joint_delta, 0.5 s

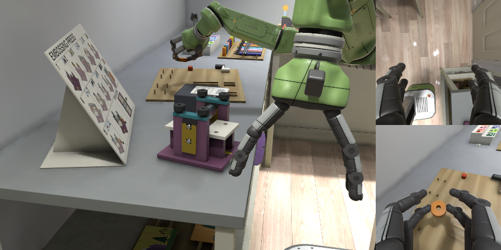R joints -1 -16 61 62 117 84 -55, 619 -334 915, 55 -58 -60, -79 -60 -14, 44, tips 18 -30 146, 18 30 146, -18 22 147, -18 -22 147. L joints 69 -19 92 47 129 135 -123, 246 628 969, 8 23 -97, 100 -7 7, 126, tips 18 74 147, 18 -74 147, -18 -74 147, -18 74 147. Torso joints 675. Base. Camera 276 1134 1229, 20 -91 -36, -98 -22 0

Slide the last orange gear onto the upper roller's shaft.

R420387616629536705514501t500500500i500500500m500491497r500509497 B500500500
